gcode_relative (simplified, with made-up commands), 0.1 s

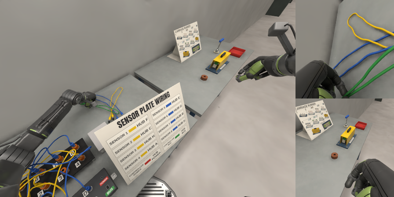R 468 -356 342, 30 36 -88, 77 -64 0, 11, tips 18 29 107, 17 66 108, 7 44 74, -10 40 66, -21 39 59. L 581 377 19, 5 23 -97, -97 23 1, 0, tips 18 -35 106, 19 -51 108, 7 -44 63, -10 -41 57, -21 -41 51. Base. Head 0 48. Camera 102 0 620, 67 0 -75, 0 -100 0

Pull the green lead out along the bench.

T1 G91 G1 X0.0 Y0.0 Z0.0 A0.0 B0.0 C0.0 S11.3
T2 G91 G1 X-2.3 Y-0.8 Z14.0 A0.2 B0.1 C0.3 S0.5
T2 M100 (middle) 0.0 0.5 1.6
T2 M100 (ring) 0.8 0.8 1.8
T2 M100 (little) -0.4 -0.1 1.2
